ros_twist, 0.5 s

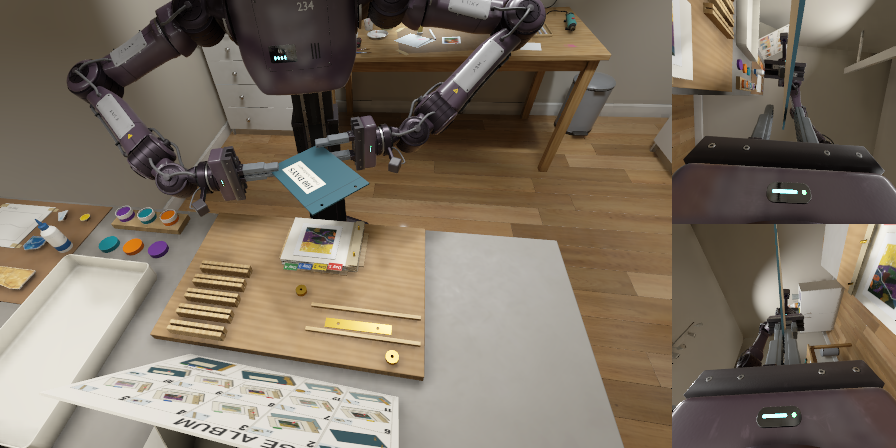R 406 -59 223, -6 100 0, 0 0 -100, 2. L 351 44 223, 15 -99 0, 0 0 100, 30. Base. Camera 984 96 663, -68 -4 -73, 2 100 -8

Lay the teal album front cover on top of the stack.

right_twist: {linear: {x: 0.000, y: -0.001, z: 0.000}, angular: {x: 0.00, y: 0.00, z: 0.00}}
right_gripper: {position: 0.000}
left_twist: {linear: {x: 0.001, y: -0.009, z: -0.001}, angular: {x: 0.00, y: 0.00, z: 0.00}}
left_gripper: {position: 0.030}
cmd_vel: {linear: {x: 0.000, y: 0.000}, angular: {z: 0.000}}
